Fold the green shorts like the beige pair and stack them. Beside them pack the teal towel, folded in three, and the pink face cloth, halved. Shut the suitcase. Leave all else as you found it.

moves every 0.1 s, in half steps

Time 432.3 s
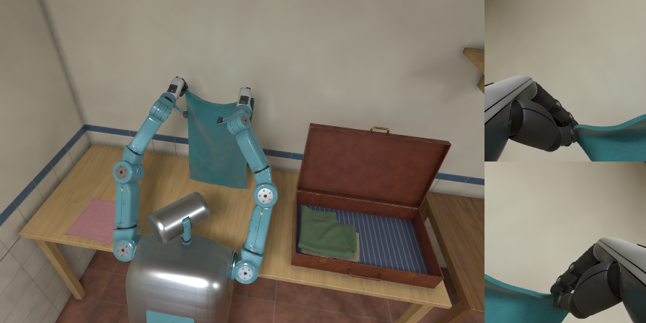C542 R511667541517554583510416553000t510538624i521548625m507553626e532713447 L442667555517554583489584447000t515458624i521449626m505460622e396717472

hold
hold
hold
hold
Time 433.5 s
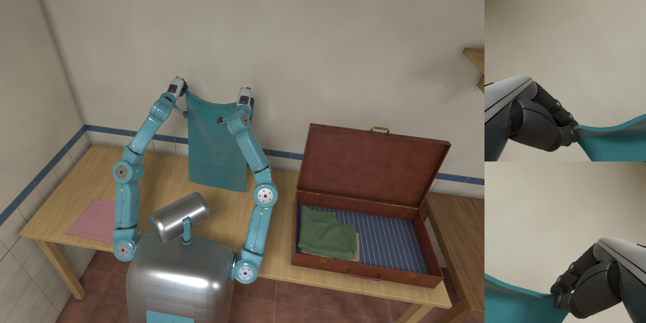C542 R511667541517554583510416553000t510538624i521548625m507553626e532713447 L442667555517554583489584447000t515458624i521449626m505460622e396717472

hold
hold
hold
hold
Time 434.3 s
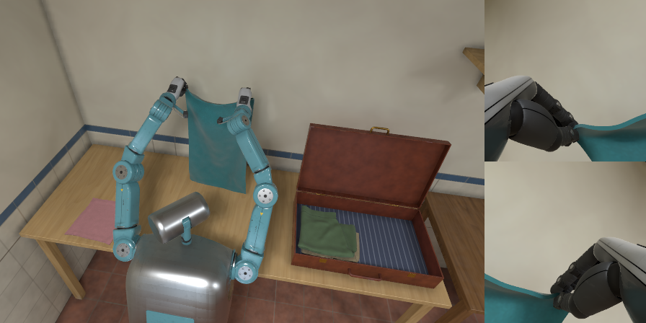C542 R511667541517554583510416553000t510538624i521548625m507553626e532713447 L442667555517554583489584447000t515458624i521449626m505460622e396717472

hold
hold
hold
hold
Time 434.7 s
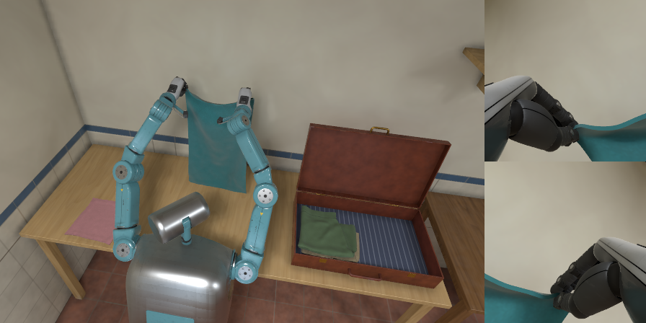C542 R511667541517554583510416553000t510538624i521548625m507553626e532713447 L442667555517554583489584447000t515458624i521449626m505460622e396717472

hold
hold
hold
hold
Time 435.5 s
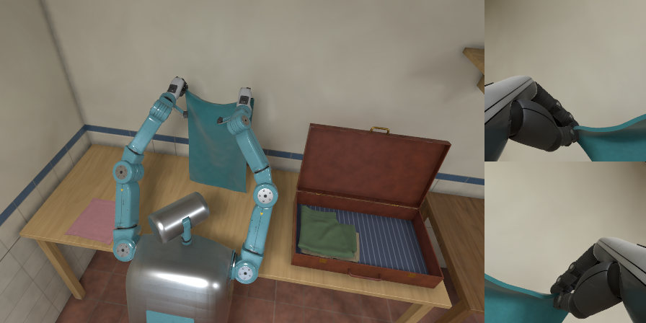C542 R511667541517554583510416553000t510538624i521547625m507553626e532713447 L442667555517554583489584447000t515458624i521449626m505460622e396717472

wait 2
R501502506 L500502504
R503506514 L501506511
R506510524498498501500 L502510517498498501500
R507514530498496501500 L502514521
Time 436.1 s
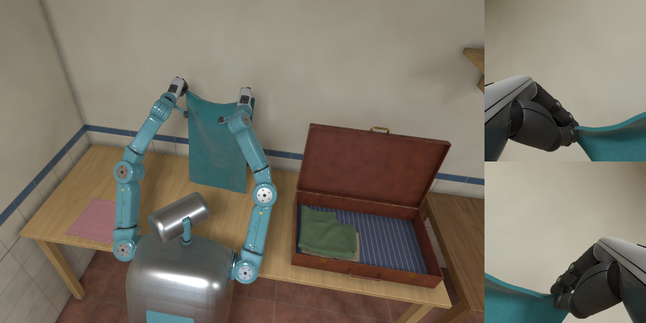C542 R511668543517554583510416553000t510538624i521547625m507553626e531714448 L442668557517554583489584447000t515458624i521449626m505460622e397717472

R509518534497496499500 L501520524497496499500
R509524538497496499500 L499524528496496500500
R507526539496496502500 L502526529496496500500
R507528535496496502500 L504528525498496501500
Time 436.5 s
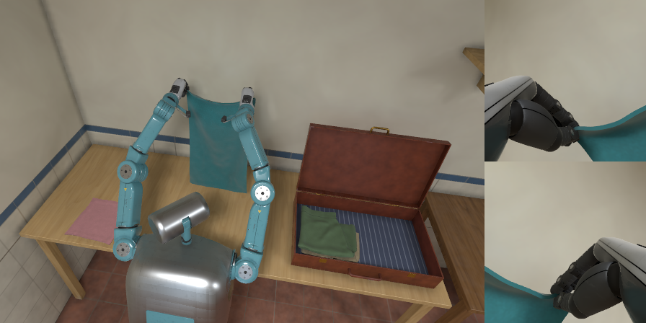C542 R513673552514556581509417556000t510538624i521548625m507553626e529716452 L443673563514556581491583444000t515458624i521449626m505460622e399719474

R506530528498496501500 L503532523498496501500
R507532526498496501500 L501532522496496500500
R506534524496498500500 L504536520
R505538522 L504538520496498502500
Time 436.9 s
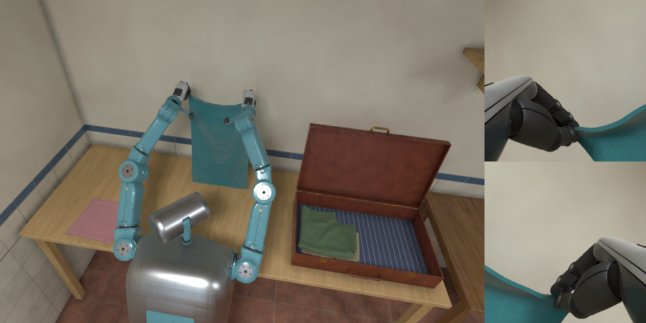C542 R515680558511558580508419558000t510538624i521548625m507553626e531720455 L444680568512558580492581442000t515458624i521449626m505460622e398722477

R502540517496500500500 L499540516496500500500
R500542509494498501500 L500542509496500500500
R499540494494500501500 L499538494494500501500
R498536479494500501500 L497536481494500501500e460506501
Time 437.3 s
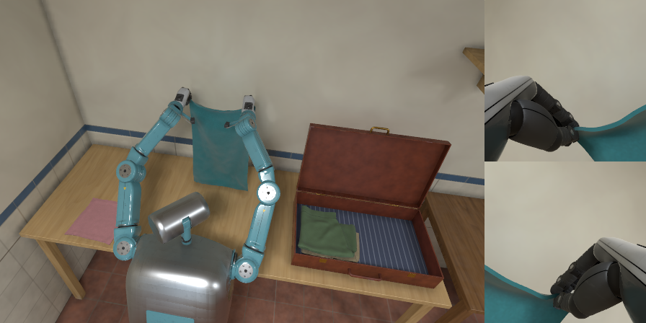C542 R515689560511561578508421561000t510538624i521547625m507553626e537722456 L444689569511561578492579439000t515458624i521448626m505460622e393726480

R498532470494500501500 L496532471494500501500
R496532466494500501500 L496532466492500502500
R497532468491500500500 L495534469489500501500
R498534470489500501500 L496534471491500500500
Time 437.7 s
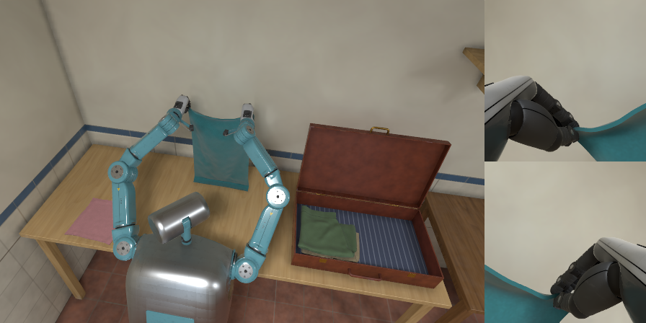C542 R514695554511564576509423563000t510538624i521547625m507553626e546723452 L443695564510564576491576436000t515458624i521448626m505460622e385727480

R496532471489500501500 L496532471491500500500
R496532471489500501500 L495532469489500501500
R496532471492500502500 L496532471490500503500
R496532471492500502500 L498532470492500502500
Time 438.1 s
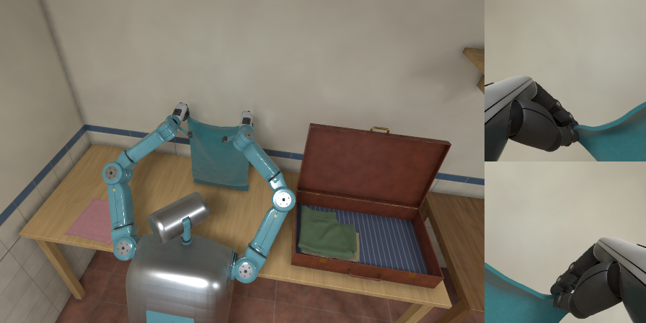C542 R513704546510570571510428569000t510538624i521547625m507553626e551723450 L442704556510570571491572431000t515458624i521448626m505460622e379729479

R496532471489500501500 L498532470491500500500
R495532469489500501500 L496532471489500501500e478504493
R496532471491500500500 L496532471489500501500e479500491
R498532470491500500500 L496532471489500501500
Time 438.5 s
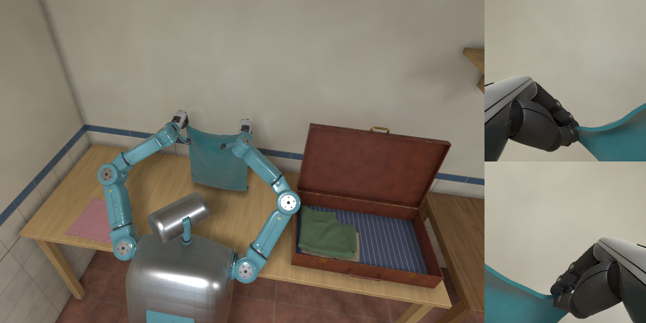C542 R512711540509574567510433573000t510538624i521547625m507553626e555724447 L441711550509574566490567426000t515458624i521448626m505460622e374729478

R498532470489500501500 L496532471490500503500
R496532471490500503500 L496532471492500502500
R496532471492500502500 L496532471491500500500
R496532471491500500500 L496532471489500501500
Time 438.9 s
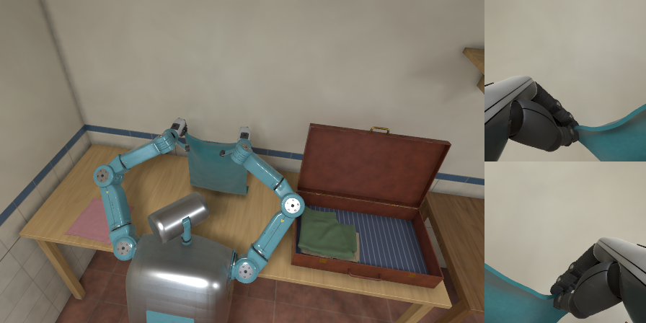C542 R511717534508578562511437577000t510538624i521547625m507553626e559725445 L440717544509578562490563423000t515458624i521448626m505460622e371731478

R496534471489500501500 L496532471489500501500
R496534471489500501500 L496532471489500501500
R496532471489500501500 L496532471489500501500
R496532471489500501500 L496534471490500503500
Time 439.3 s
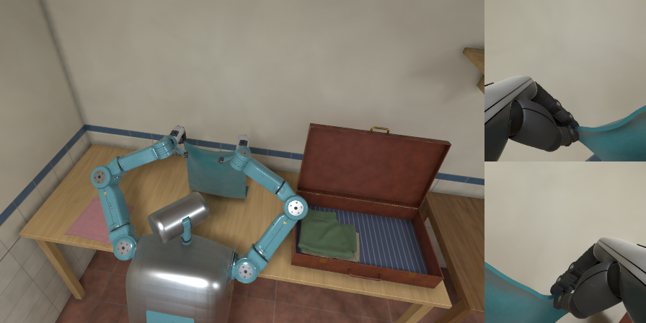C542 R510725527508582556511443582000t510538624i521547625m507553626e562726443 L439725536508583556489556418000t515458624i521448626m505459622e368732477

R496532471489500501500 L496534471490500503500
R497534472489500501500 L496532471489500501500e490500494
R497532472489500501500e512516505 L496532471489500501500e487500493
R496532471489500501500 L498532470489500501500e491502496
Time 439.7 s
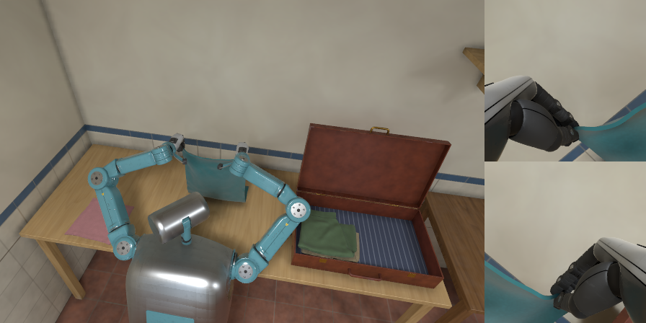C542 R509732520507586550512450586000t510538624i521547625m507553626e565728442 L438732530507586550488550414000t515458624i521448626m505459622e365733476

R496532471489500501500 L497534472489500501500e492504498
R496532471489500501500 L497532472489500501500
R496532471489500501500 L496532471489500501500
R497534472489500501500 L496532471489500501500
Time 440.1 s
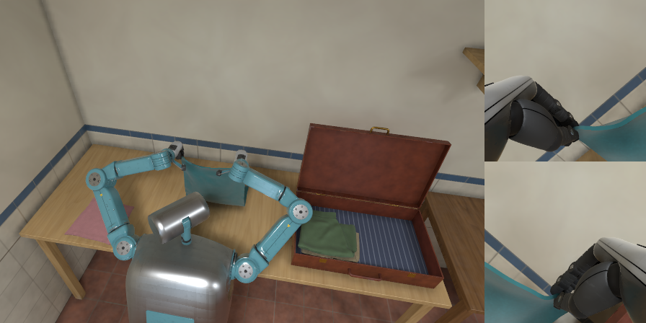C542 R508740514506590544512456589000t510538624i521547625m507553626e566730442 L437740523506590543488544411000t515458624i521448626m505459622e363734475

R497534472489500501500 L496534471490500503500
R496532471489500501500 L496532471490500503500
R497528472492500502500 L498528474489500501500
R498524479492500502500 L498524479491500500500
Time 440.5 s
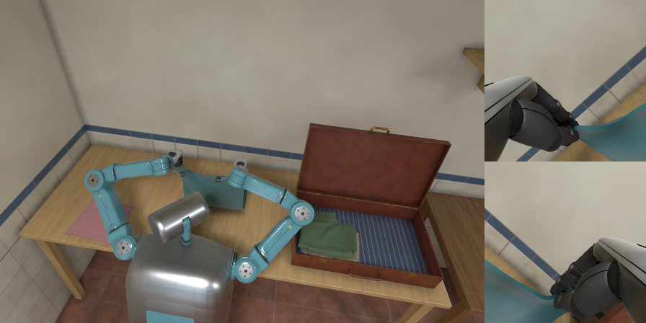C542 R508746508505592538513462592000t510538624i521547625m507553626e568731441 L436746518505592538487538408000t515458624i521448626m505459622e361736475

R499518485 L498518483494500501500
R499512489496500500500 L499512489
R499506494 L499506494498500501500
hold
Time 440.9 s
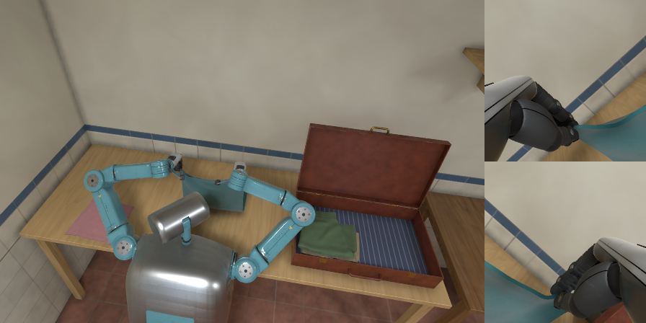C542 R507750505505594535513465593000t510538624i521547625m507553626e569731441 L436750514505594534487535407000t515458624i521448626m505459622e361736475

hold
hold
hold
hold
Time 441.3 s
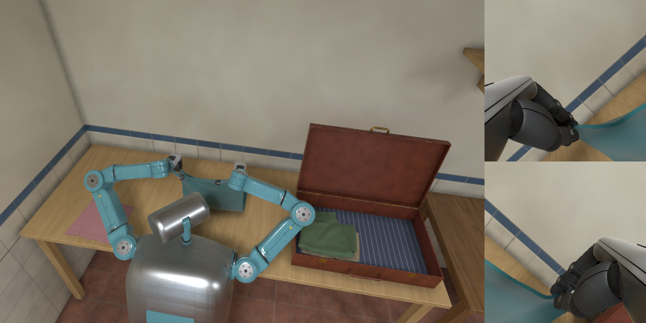C542 R507750505505594534513465593000t510538624i521547625m507553626e569731441 L436750514505594534487534407000t515458624i521448626m505459622e361736475

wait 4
R501500502 L501500502
R500500504 L501500506 B498500500
R502500508 L500500509 B496500500
R501500511 L501500511 B494500500
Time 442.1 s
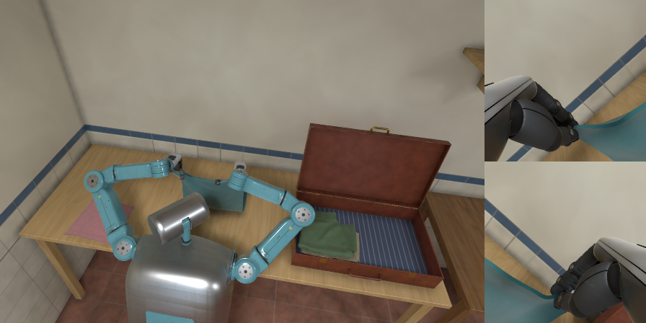C542 R507750505505594534513465593000t510538624i521547625m507553626e569732440 L436750515505594534487534407000t515458624i521448626m505459622e361736475

R503500514 L503500514 B492500501
R503500519 L505500518 B491500501
R504498520 L504500520 B490500501
R505500522 L506500524 B488500501
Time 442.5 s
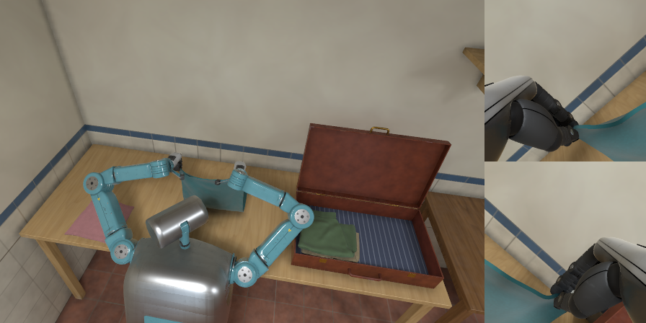C542 R507750505504594534513466593000t510538624i521547625m507553626e567732438 L436750515504594534487534407000t515458624i521448626m505459622e361737472

R504500525 L505500527e504500503 B487500501
R505500527 L505498527 B486500500
R504500529 L505498531 B486500500
R505500531 L506500533 B485500501
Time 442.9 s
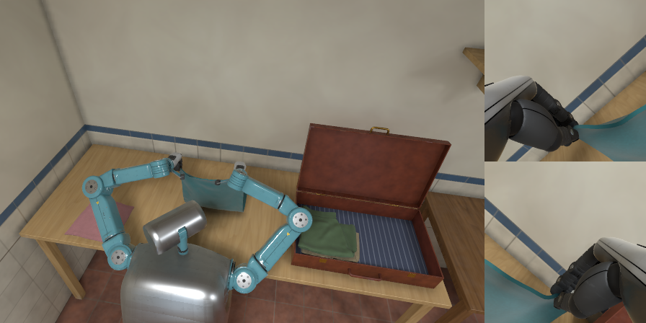C542 R507750505504594534512466593000t510538624i521547625m507553626e566733434 L436749515504594534488534407000t515458624i521448626m505459622e362737467

R508498532 L506502533500502500500 B484499501
R507498530500502500500 L505500531 B484499501
R507500530 L508498532 B484500501
R504502534 L506500533 B484500501
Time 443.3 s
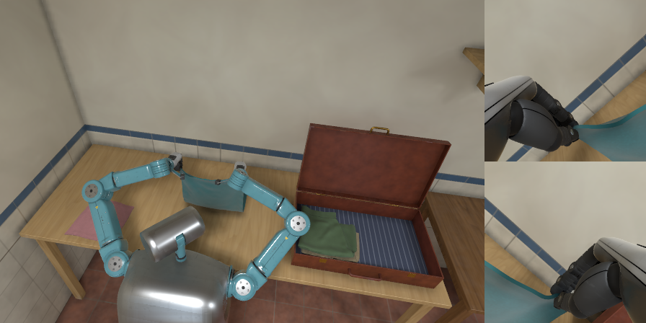C542 R507750505505594534513466593000t510538624i521547625m507553626e563734430 L436749515504594534487534407000t515458624i521448626m505459622e363738462

R505500531 L503502532 B485500501
R506498528e492498506 L507500530 B485500501
R506500528 L507500530 B486500501
R505500527 L505500527 B487500501
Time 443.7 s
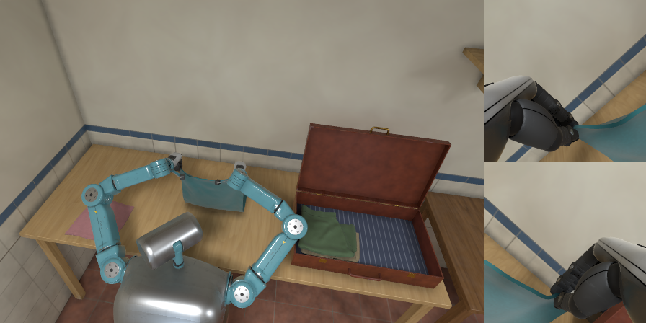C542 R507750505505594534513466593000t510538624i521547625m507553626e560734426 L436750515504594534487534407000t515458624i521448626m505459622e364739457

R504500525 L504500525 B488500501
R505500522 L503500523e505498502 B489500501
R503500519 L503500519 B490500501
R501500515 L504498516 B492500500
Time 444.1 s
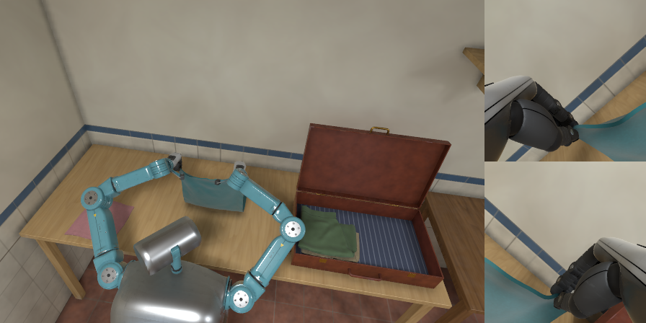C542 R507750505504594534512466593000t510538624i521547625m507553626e558735423 L436750514504594534488534407000t515458624i521448626m505459622e365739453

R502500512 L503500514 B494500500
R504500512 L501500511 B496500500
L501500506 B497500500
hold
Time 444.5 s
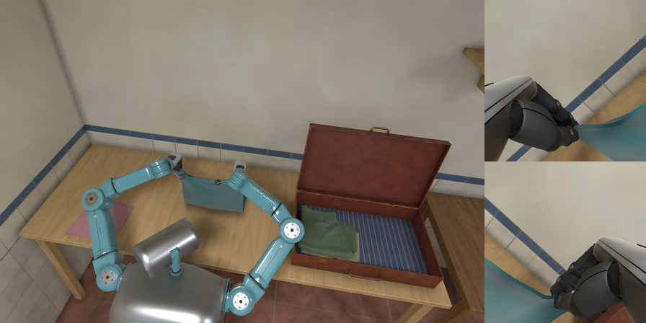C542 R507750505504594534512466593000t510538624i521547625m507553626e557735422 L436750515504594534488534407000t515458624i521448626m505459622e366740451

R500500500 L500500500
hold
hold
hold
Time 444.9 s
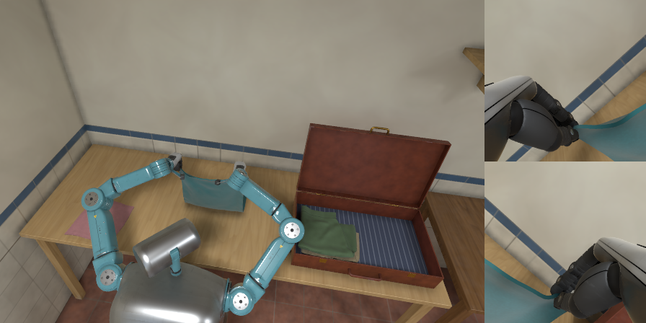C542 R507750505504594534512466593000t510538624i521547625m507553626e557735422 L436750515504594534488534407000t515458624i521448626m505459622e366740451

hold
hold
R500506496 L500506496
R500510491 L500510491
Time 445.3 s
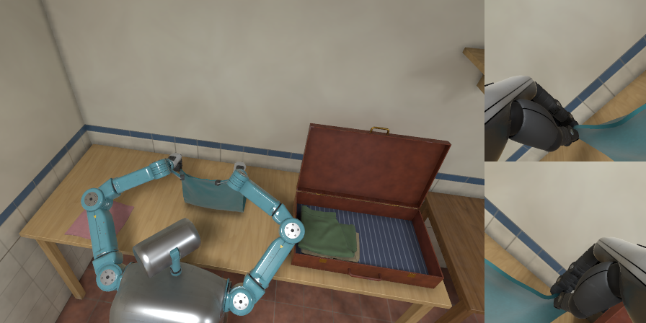C542 R507751504504594534513466593000t510538624i521547625m507553626e557735422 L436750514504594534488534407000t515458624i521448626m505459622e366740451

R499516485498500501500 L497516486498500501500
R499522480 L497522481
R499528476497500499500 L497530477497500499500
R499532473496500500500 L495534473496500500500
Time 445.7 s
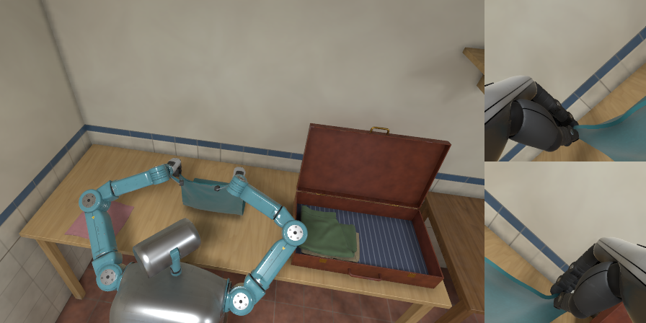C542 R507755501504594533513466593000t510538624i521547625m507553626e560737421 L435755511504594533487533407000t515458624i521448626m505459622e363742451

R497536472496500500500 L495534473
R497536472 L497534472
R498536474497500499500 L497536472496500502500
R498536474496500500500 L497536472496500500500
